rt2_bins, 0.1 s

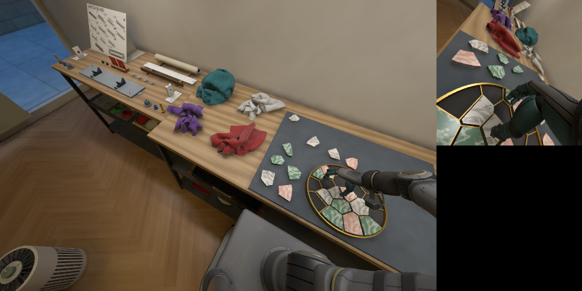R 401 -61 71, -7 -6 -100, 59 80 -9, 56, tips 13 5 105, 18 74 106, 3 74 106. Base. Camera 1 195 635, 49 29 -82, 51 -86 0

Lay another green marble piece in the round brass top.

0 129 138 129 131 128 155 45 128 128 128 128 128 128 128 128 128 128 128 128
